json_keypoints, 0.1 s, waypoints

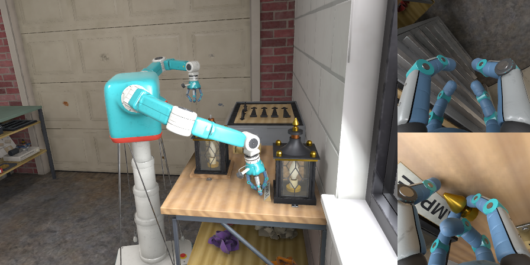R 515 -477 19, 21 5 -98, 18 98 9, 15, tips 0 -46 123, 13 0 125, 0 -17 79, -14 0 125. L 340 369 235, 0 1 -100, -98 17 0, 33, tips 0 23 123, 23 0 123, 0 -23 123, -23 0 123. Base. Camera 170 -1642 645, 9 95 -30, 99 -11 -6
{"right": {"points": [489.7, -482.9, 136.4, 512.1, -494.4, 17.7, 518.5, -459.8, 20.8], "thumb": [0.0, -46.2, 123.2], "index": [12.7, 0.0, 125.3], "middle": [0.0, -17.5, 79.5], "ring": [-13.6, 0.0, 125.3]}, "left": {"points": [340.4, 368.1, 355.4, 314.0, 374.1, 235.5, 366.1, 364.9, 235.3], "thumb": [0.0, 23.1, 123.3], "index": [22.7, 0.0, 122.8], "middle": [0.0, -23.2, 123.0], "ring": [-23.4, 0.0, 122.9]}, "base": [0.0, 0.0, 0.000]}

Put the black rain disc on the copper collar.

{"right": {"points": [479.5, -479.4, 155.9, 502.1, -490.6, 37.3, 507.8, -456.6, 40.2], "thumb": [0.0, -46.7, 122.6], "index": [7.9, 0.0, 123.0], "middle": [0.0, -17.6, 79.4], "ring": [-8.3, 0.0, 123.3]}, "left": {"points": [339.8, 368.2, 355.6, 313.2, 374.2, 235.7, 366.0, 364.9, 235.5], "thumb": [0.0, 22.8, 122.5], "index": [23.4, 0.0, 122.5], "middle": [0.0, -23.4, 122.9], "ring": [-23.8, 0.0, 122.6]}, "base": [-0.9, 0.0, 0.000]}
